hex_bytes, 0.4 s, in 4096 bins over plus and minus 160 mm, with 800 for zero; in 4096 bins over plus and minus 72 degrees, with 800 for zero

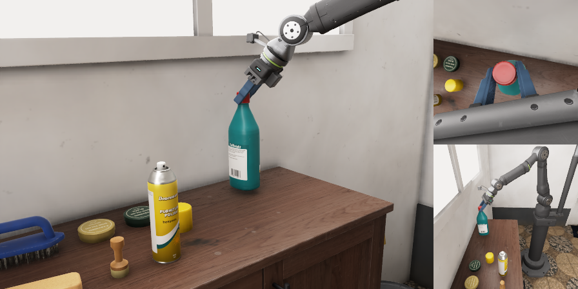R 66 142 1076, -57 76 31, 49 0 87, 34. Camera 1205, -1 24 97, 100 3 0

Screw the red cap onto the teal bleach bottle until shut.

87E8BD955800800800C6D
